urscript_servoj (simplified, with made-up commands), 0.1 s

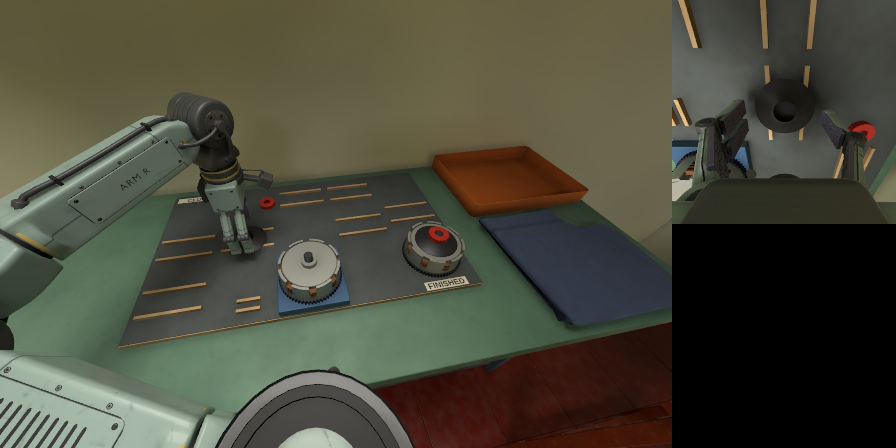R joints -73 103 76 112 -107 -98 -132, 648 114 903, 0 0 -100, 100 0 0, 93. Torso joints 581. Base. Camera 235 -15 1313, 69 -13 -71, -18 -98 0
servoj([-1.2766, 1.7890, 1.3199, 1.9510, -1.8718, -1.7142, -2.2962])
rq_move(58)
set_torso([0.581])
set_base([0.000, 0.000, 0.0000])

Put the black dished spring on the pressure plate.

servoj([-1.2767, 1.7739, 1.3368, 1.9611, -1.8528, -1.7028, -2.2996])
